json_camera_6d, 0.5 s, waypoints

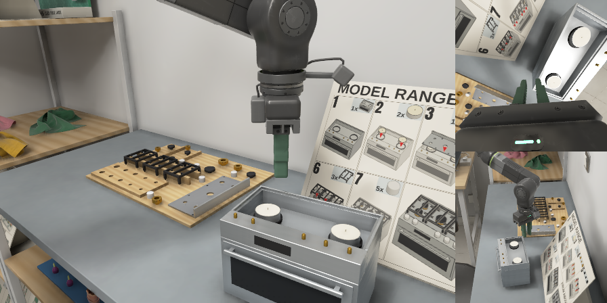R 85 24 572, 4 93 36, -9 36 -93, 18. Base. Camera 393, -4 -93 -36
{"arm": {"position": [0.085, 0.024, 0.572], "rotation": [0.995, -0.007, -0.103, -0.094, 0.360, -0.928], "gripper": 0.018}, "base": [0.000, 0.000, 0.000]}

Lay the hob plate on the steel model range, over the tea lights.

{"arm": {"position": [0.025, -0.001, 0.675], "rotation": [0.852, -0.220, 0.476, 0.523, 0.289, -0.802], "gripper": 0.018}, "base": [0.000, 0.000, 0.000]}
